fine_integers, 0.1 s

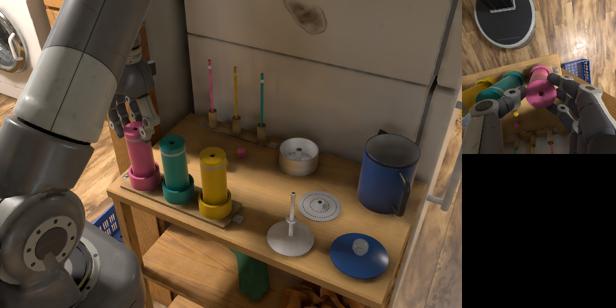R 491 296 178, -8 -1 -100, 16 99 -2, 52, tips 0 -35 175, 30 24 178, 0 41 178, -30 26 176. Base. Camera -95 -447 823, 61 48 -62, 60 -80 -3
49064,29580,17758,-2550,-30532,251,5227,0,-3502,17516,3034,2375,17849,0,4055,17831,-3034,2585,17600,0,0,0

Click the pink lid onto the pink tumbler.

49007,29466,17443,-2555,-30546,316,3970,0,-3602,17516,3034,2475,17849,0,4155,17831,-3034,2684,17600,1,0,-3
